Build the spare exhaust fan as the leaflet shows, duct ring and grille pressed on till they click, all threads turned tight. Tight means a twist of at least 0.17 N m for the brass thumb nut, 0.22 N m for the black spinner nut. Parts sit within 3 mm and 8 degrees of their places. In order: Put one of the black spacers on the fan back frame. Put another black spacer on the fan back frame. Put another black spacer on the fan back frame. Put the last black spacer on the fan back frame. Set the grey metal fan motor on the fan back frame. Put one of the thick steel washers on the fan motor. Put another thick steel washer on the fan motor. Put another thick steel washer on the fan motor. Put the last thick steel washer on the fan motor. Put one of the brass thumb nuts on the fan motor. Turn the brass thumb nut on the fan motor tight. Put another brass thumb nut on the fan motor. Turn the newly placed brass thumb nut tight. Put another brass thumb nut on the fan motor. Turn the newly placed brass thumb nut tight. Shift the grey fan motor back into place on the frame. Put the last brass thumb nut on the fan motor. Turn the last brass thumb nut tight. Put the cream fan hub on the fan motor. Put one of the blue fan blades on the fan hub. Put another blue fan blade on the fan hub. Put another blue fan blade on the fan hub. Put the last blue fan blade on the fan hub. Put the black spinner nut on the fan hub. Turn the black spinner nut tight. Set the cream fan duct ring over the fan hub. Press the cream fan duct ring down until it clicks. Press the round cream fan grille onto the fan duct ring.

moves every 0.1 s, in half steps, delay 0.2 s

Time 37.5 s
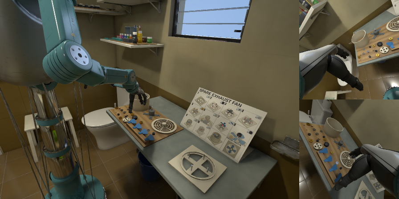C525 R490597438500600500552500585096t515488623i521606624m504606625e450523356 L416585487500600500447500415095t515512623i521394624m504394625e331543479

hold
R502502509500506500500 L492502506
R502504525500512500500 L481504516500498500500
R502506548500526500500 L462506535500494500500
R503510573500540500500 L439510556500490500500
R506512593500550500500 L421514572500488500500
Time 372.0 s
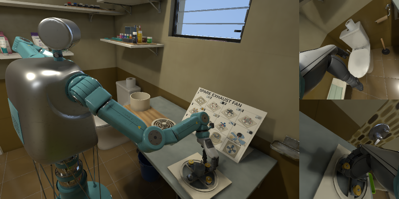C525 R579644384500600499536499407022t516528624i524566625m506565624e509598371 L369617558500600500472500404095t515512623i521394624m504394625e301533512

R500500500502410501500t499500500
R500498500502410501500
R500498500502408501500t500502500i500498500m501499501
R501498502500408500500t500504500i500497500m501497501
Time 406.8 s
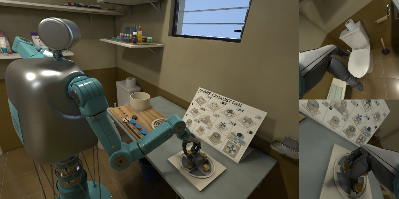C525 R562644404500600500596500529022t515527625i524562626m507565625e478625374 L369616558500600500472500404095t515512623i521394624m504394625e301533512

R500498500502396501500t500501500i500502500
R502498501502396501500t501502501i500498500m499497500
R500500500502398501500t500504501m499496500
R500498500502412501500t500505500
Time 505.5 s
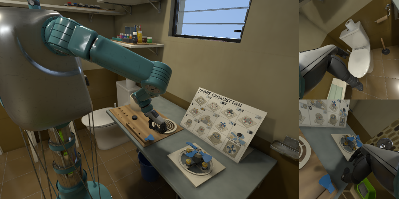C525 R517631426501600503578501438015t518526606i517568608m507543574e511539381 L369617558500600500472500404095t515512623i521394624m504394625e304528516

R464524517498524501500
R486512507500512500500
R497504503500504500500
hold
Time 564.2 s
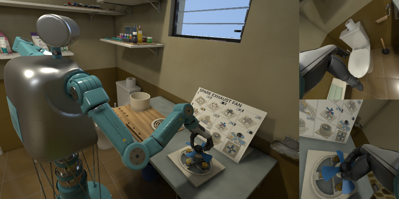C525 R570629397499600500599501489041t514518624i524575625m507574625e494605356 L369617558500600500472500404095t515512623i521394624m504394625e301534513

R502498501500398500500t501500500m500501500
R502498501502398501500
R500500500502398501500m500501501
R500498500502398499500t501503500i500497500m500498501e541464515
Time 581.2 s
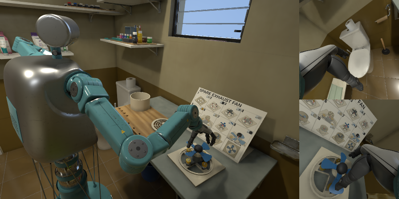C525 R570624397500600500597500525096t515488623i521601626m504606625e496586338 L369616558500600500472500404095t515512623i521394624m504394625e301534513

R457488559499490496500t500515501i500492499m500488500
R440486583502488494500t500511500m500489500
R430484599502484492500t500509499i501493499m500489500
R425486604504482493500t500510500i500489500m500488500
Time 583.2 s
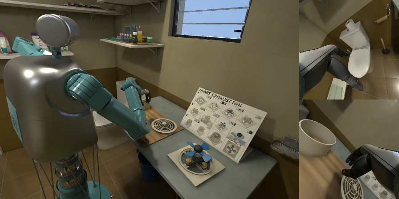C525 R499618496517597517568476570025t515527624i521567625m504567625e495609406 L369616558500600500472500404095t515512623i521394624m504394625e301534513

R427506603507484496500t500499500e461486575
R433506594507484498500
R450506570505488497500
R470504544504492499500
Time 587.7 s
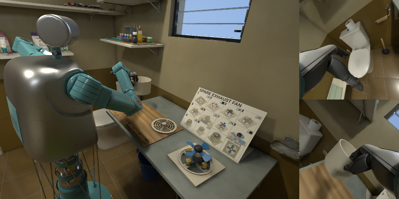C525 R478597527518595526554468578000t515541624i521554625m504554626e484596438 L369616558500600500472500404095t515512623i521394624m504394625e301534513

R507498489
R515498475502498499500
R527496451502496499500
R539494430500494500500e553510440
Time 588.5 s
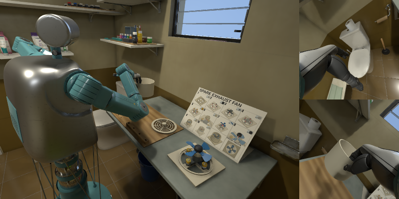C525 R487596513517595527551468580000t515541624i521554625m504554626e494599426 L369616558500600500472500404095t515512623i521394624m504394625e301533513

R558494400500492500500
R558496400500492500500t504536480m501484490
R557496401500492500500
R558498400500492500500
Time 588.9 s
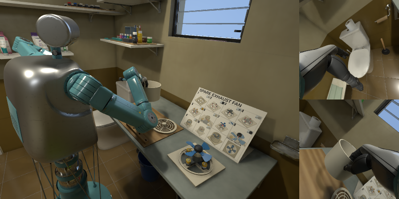C525 R499595492515595528546468583000t515541624i521554625m504554626e504601404 L369616558500600500472500404095t515512623i521394624m504394625e301534513

R558498400501492498500
R558500400501494498500
R558500400500494500500
R557500401500492500500
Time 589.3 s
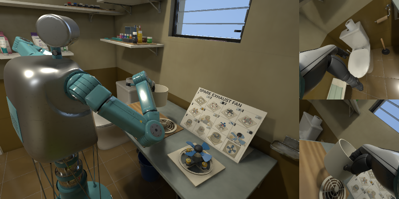C525 R511595471514595529541468585000t516541624i522554625m507554626e508597376 L369616558501600500472500404095t515512623i521394624m504394625e301534513

R556498405500492500500e462454386
R556498407500492500500e447492418
R557502403501494498500e439522440
R558506400501494498500e440534459
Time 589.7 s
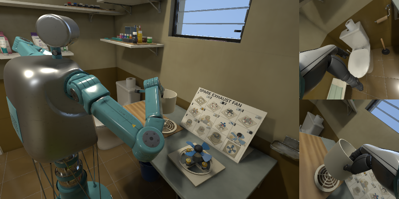C525 R523595450512595530536468588000t516541624i522554625m507554626e504585348 L369616558501600500471500404095t515512623i521394624m504394625e301533513

R558508398500494500500
R560510400500492500500
R558512400500492500500
R558514400500494500500
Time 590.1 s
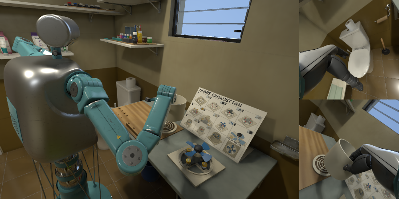C525 R535596430511594531531467589000t516541624i522553625m507554626e492591338 L369616558500600500472500404095t515512623i521394624m504394625e301534513

R558516400500494500500
R558518400499492502500
R555520401499492502500
R555520401500492500500
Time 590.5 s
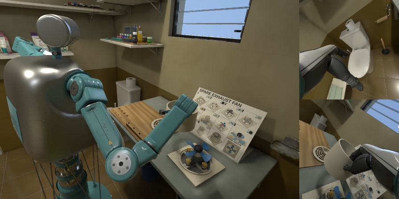C525 R547598409510594532525467591000t516541624i522553625m507554626e487594336 L369616558500600500472500404095t515512623i521394624m504394625e301534513

R552520406500494500500
R548520413498494499500
R537518431498494501500
R527514451t505536480i497476487m498483490
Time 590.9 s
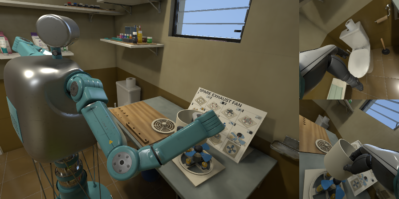C525 R559601389508594533520466592000t516541624i522553625m507554626e490591336 L369616558500600500472500404095t515512623i521394624m504394625e301534513

R516510471499498502500
R509506484
R505502491
hold
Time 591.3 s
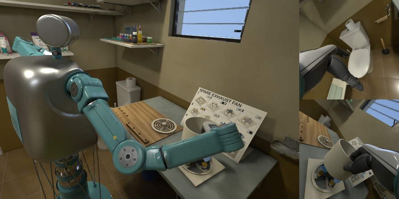C525 R565604378506594532518467593000t517541624i522554625m506554626e494586337 L369616558500600500472500404095t515512623i521394624m504394625e301534513

hold
hold
hold
R498510501502500499500
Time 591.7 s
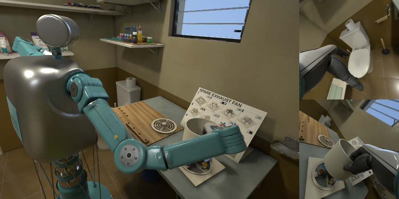C525 R566605377506595532518468593000t517541624i522554625m506554626e495586337 L369616558500600500472500404095t515512623i521394624m504394625e301534513

R498522501505500497500
R498536501505500497500
R498548501505500497500e487520503
R498558501502500499500
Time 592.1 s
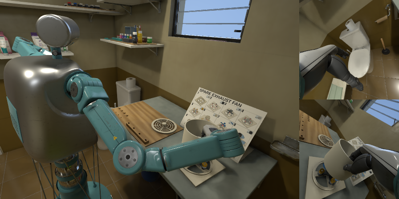C525 R566608377507594533517466592000t517541624i522554625m506554626e494587337 L369616558500600500472500404095t515512623i521394624m504394625e301534513

R500560500m499482489
R501556502496500501500
R501548502494500500500
R499534502494500500500
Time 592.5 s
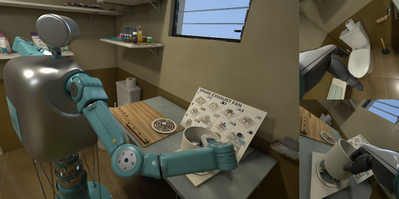C525 R566620377508594534517465592000t516541624i522554625m505554626e492592338 L369616558500600500472500404095t515512623i521394624m504394625e301534513

R499522502496500501500
R499510502
R500504500
hold
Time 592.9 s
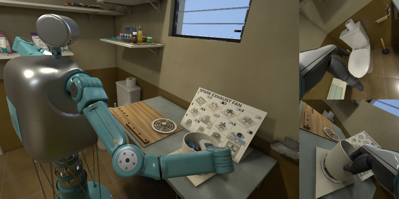C525 R566627378507595529517470594000t516541624i522554625m504554625e492593340 L369616558500600500472500404095t515512623i521394624m504394625e301534513

R500498500500500500500
R500498500
hold
hold
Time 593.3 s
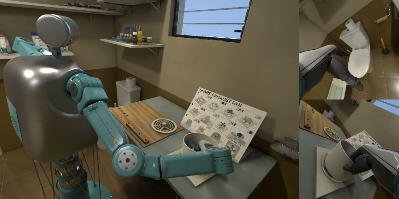C525 R566627378507595529517470594000t516541624i522554625m504554625e492593340 L369616558500600500472500404095t515512623i521394624m504394625e301534513

R500504500500494500500
R500508500499490502500
R501508502499492502500t504535481
R501506504
R501506504502498499500
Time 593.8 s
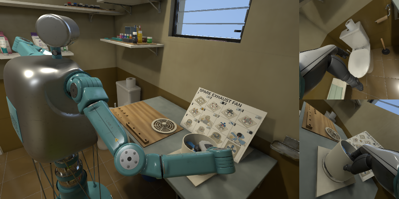C525 R566628378505596529514471595000t516541624i522554625m504553625e493592341 L369616558500600500472500404095t515512623i521394624m504394625e301534513

R499506502504500499500
R499508498506500500500
R499512496509500498500
R499512496509500498500
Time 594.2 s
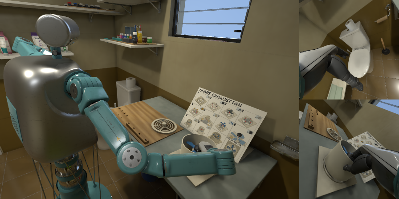C525 R566630378504595529512470595000t516541624i522554625m504553625e494592342 L369616558500600500472500404095t515512623i521394624m504394625e301534513

R499508496
R501506498504500499500
R500502500
hold
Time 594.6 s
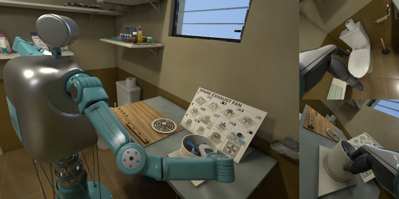C525 R566632377505594534512466593000t516541624i522554625m504553625e494594342 L369616558500600500472500404095t515512623i521394624m504394625e301534513

hold
R499504502500500500500t501519492i498487494m501491495
Rt500499500i500499500m500499500
Ri500501500m500501500
Rt500499500i501502500m500502500
Rt500499500i500502500m500502500
R500502500t500498500i500503500m500503500
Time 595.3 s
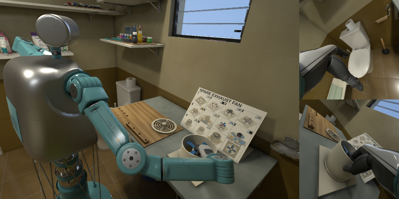C525 R566632378505594534512465593001t516538625i521555626m504554626e494594343 L369616558500600500472500404095t515512623i521394624m504394625e301534513

R500490500t500492500i500508500m500508500
R500472500t499488500i500509500m500510500
R500446500t499490500
R501430504498500501500t499496500
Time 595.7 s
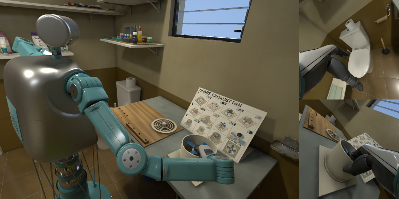C525 R566632378505594535512465593009t516535625i521559625m504559626e494594343 L369617558500600500472500404095t515512623i521394624m504394625e301534513

R505436522489500501500e510468484
R509454544479498503500e520464493
R511474559472496505500e531462506
R514488566470494504500e538458514
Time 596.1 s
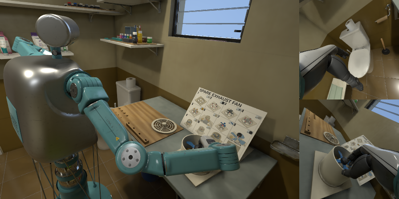C525 R566620379505595531512468594025t515527625i521566626m504566626e495589340 L369616558500600500472500404095t515512623i521394624m504394625e301534513

R512494565472494503500
R511496561474496503500
R509498544481498503500
R505498526487498501500
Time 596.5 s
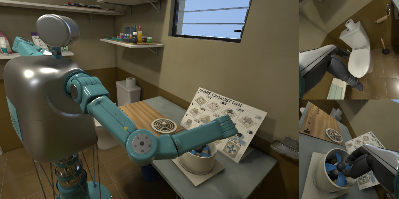C525 R568616392501599511509489599024t515527625i521566626m504566626e502581342 L369617558500600500472500404095t515512623i521394624m504394625e301534513

R503498513
hold
hold
R500502500500500500500
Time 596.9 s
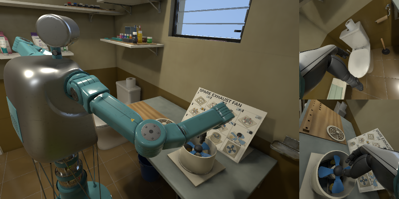C525 R569616398500600500508500600024t515527625i521566626m504566626e507576345 L369616558500600500472500404095t515512623i521394624m504394625e301534513

hold
hold
Rt500498500i500504500
Rt500484502i500521500m500511500
Rt500461498i500543494m500532498
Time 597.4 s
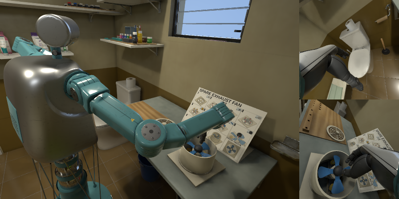C525 R569616398500600500508500600024t515527625i521566626m504566626e507576346 L369616558500600500472500404095t515512623i521394624m504394625e301534513

Rt500447487i500549488m500548491
Rt500454481i499539484m500550483
Rt499472483i500524486
Rt500489491m500517490
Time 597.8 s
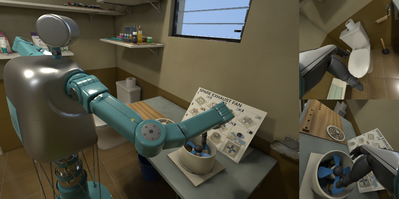C525 R569616398500600500508500600096t515482620i522613618m504606622e507576346 L369616558500600500472500404095t515512623i521394624m504394625e301534513

Rt500496496i500505496
Rt501499498
R500506500
R501514498
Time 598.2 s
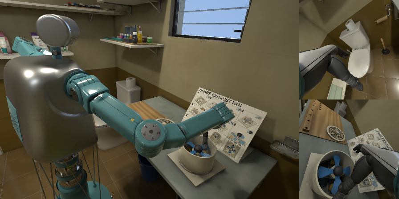C525 R569616398500600500508500600096t515464607i521629607m504630609e507576346 L369616558500600500472500404095t515512623i521394624m504394625e301534513

R501528498
R501542498
R501544498
R500536500
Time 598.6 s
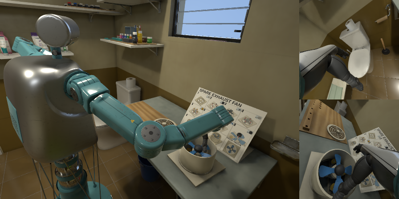C525 R569620398500600500508500600096t515464606i521630607m504631608e506577346 L369616558500600500472500404095t515512623i521394624m504394625e301534513

R500524500
R500520500
R500518500
R500518500
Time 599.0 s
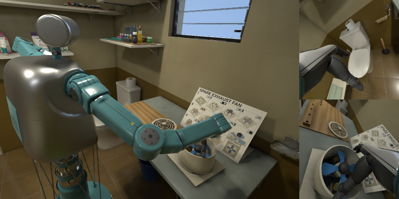C525 R569627397500600500508500600096t516464606i521630607m504631608e506581347 L369616558500600500472500404095t515512623i521394624m504394625e301534513

R500522500
R500526500m501498501
R498530499
R498534499t499501502m501497502
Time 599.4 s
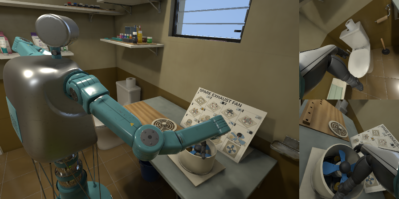C525 R570629398501600501508499600096t516463605i521631606m504633607e505582347 L369616558501600500472500404095t515512623i521394624m504394625e301534513

R498536499t499502502m500496502
Rt499502503i500497503m500495503
R498534499i500496503
Rt498503503m500494504
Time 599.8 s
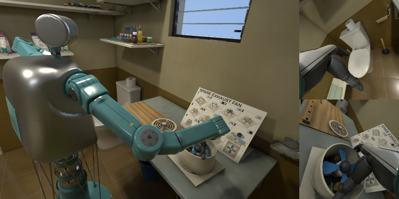C525 R570629397501600500508499600096t516462604i521633605m504633606e505582348 L369617558501600500472500404095t515512623i521394624m504394625e301534513

Rt498503504i499494504
R498532499m500493505
R498524499t498504504i499494505
R498510499t498504504i499493505m500492505
R498486499m500492505
R499464498t498504504i500494504
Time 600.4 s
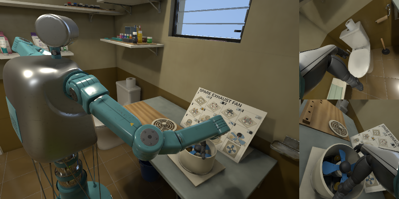C525 R570629398501600500508500600096t516463605i521632606m504632607e506582348 L369617558501600500472500404095t515512623i521394624m504394625e301534513

R499458498i500497502m501494503e503474488
R498464499t501499499i501503499m500502499
R499482502t501498497i500504497m500505497
Rt501497497
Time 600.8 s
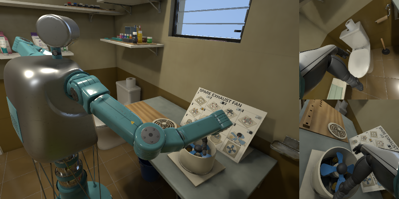C525 R569622397500600500508500600096t514466609i521625610m504625611e506579346 L369616558500600500472500404095t515512623i521394624m504394625e301534513

Rm500503498
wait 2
Rt500501501i501500501
Rt500505505i501494506m500497503
Rt500513512i502486513m501489510
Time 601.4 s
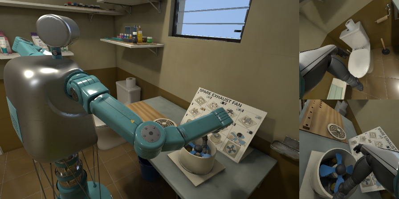C525 R569621398500600500508500600096t515463606i521629607m504630608e506578346 L369616558500600500472500404095t515512623i521394624m504394625e301534513

Rt499520514i502480514m502482514
Rt502518511i502479512m502481513
Rt503512506i501488506m501486508
Rt500506503
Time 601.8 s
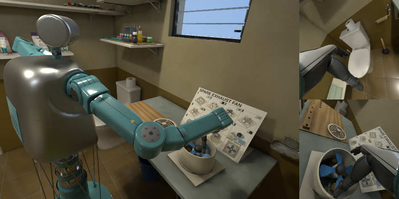C525 R569621398500600500508500600096t515479619i523614621m506617620e506578346 L369616558500600500472500404095t515512623i521394624m504394625e301534513

hold
hold
R494498515500504500500t499505501i500494500m500494500
R484496535500510500500t500511501i500489500m500489500
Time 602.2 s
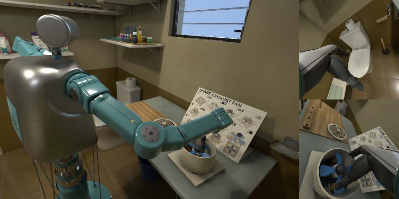C525 R569621398500600500508500600096t515488623i524604625m506607625e506578346 L369616558500600500472500404095t515512623i521394624m504394625e301534513

R471494561500516500500t500515501i500488500m500488500
R463494583500522500500t500513500i500488500m500488500
R458494594500524500500t500512500i500487500m500488500
R457496598500526500500t500513500i500488500m500488500
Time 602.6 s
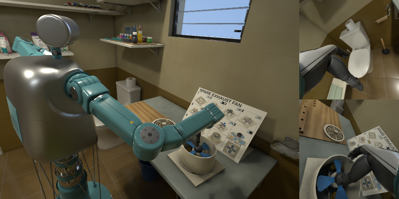C525 R565620407500600500516500599078t515501624i524592625m506595625e505578345 L369616558500600500472500404095t515512623i521394624m504394625e301534513

R457498598502526499500t500512500i500494500m500488500
R457500598502526499500t500505500i500495500m500495500
R457504598502526501500t500503500m500495500
R457510598502526501500t500501500i500499500m500499500
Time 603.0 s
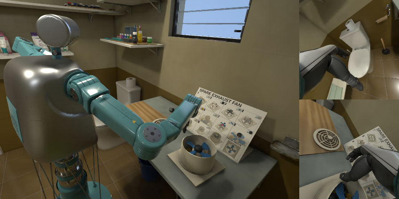C525 R556619427500600499534501594050t515515624i524580625m506580625e506580347 L369616558500600500472500404095t515512623i521394624m504394625e301534513

R459518599502526501500t500507499i500496500m500495499
R460524597502524501500t500501500i500499500m500499500
R459532592502524501500t500507499i500495499m500496499
R459538591500524500500t500498500i500501500m500501500
